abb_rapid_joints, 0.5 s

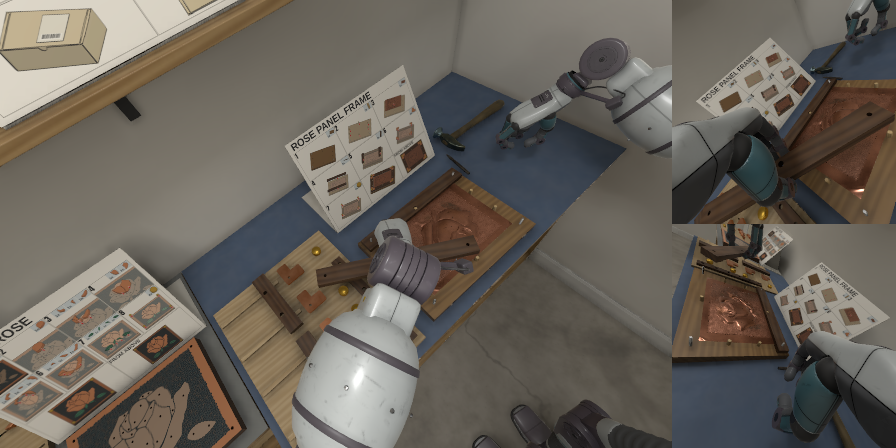R joints 33 32 -6 88 63 -86 -50, 681 -345 904, 0 0 -100, 53 85 0, 11, tips 24 36 133, 26 81 135, 8 54 93. L joints 48 52 -56 122 37 -67 39, 585 145 950, 2 0 -100, -92 39 -2, 34, tips 21 -29 153, 30 -84 155, 6 -84 155. Torso joints 557. Base. Camera 341 328 1607, 52 -16 -84, -52 -84 -16
T_ROB_R: MoveAbsJ [33.3,32.3,-5.6,88.0,63.3,-85.6,-50.5], vmax, fine, tool0;
T_ROB_R: g_MoveTo 11.3;
T_ROB_R: Set_thumb [24.0,35.8,133.2];
T_ROB_R: Set_index [25.9,80.9,135.1];
T_ROB_R: Set_middle [8.5,54.0,93.0];
T_ROB_L: MoveAbsJ [48.4,52.1,-55.8,122.1,37.1,-66.7,39.4], vmax, fine, tool0;
T_ROB_L: g_MoveTo 34.5;
T_ROB_L: Set_thumb [21.4,-29.3,153.1];
T_ROB_L: Set_index [29.8,-83.9,154.6];
T_ROB_L: Set_middle [6.3,-84.4,154.9];
Set_torso [556.5];
Set_base [0.0,0.0,0.0];

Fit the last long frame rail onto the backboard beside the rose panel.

T_ROB_R: MoveAbsJ [33.2,32.3,-5.6,87.9,63.3,-85.5,-50.5], vmax, fine, tool0;
T_ROB_R: g_MoveTo 11.4;
T_ROB_R: Set_thumb [23.7,35.4,133.5];
T_ROB_R: Set_index [25.7,80.9,135.1];
T_ROB_R: Set_middle [8.5,54.1,93.1];
T_ROB_L: MoveAbsJ [45.2,33.0,-61.8,124.3,13.3,-92.0,63.3], vmax, fine, tool0;
T_ROB_L: g_MoveTo 19.8;
T_ROB_L: Set_thumb [23.2,-49.1,148.2];
T_ROB_L: Set_index [29.5,-71.6,151.6];
T_ROB_L: Set_middle [6.5,-76.9,152.6];
Set_base [-0.2,-0.1,0.0];
